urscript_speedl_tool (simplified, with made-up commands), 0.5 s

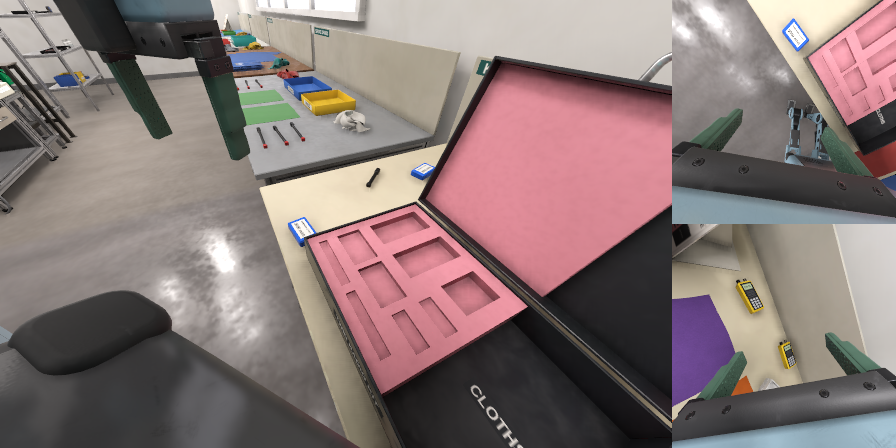R 646 139 -123, 58 64 50, 66 -73 17, 110. L -154 102 242, 0 100 0, 91 0 -42, 110. Base. Head 25 44. Camera 423, 0 70 71, 100 0 0

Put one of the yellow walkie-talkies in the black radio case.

right: speedl(in_tool([0.007, -0.011, 0.044, 0.16, -0.07, -0.02]), a=5)
right: rq_move(12)
left: speedl(in_tool([0.000, 0.000, 0.000, 0.00, 0.00, 0.00]), a=5)
left: rq_move(0)
set_base([0.000, 0.000, 0.000])
set_head([0.00, 0.00])
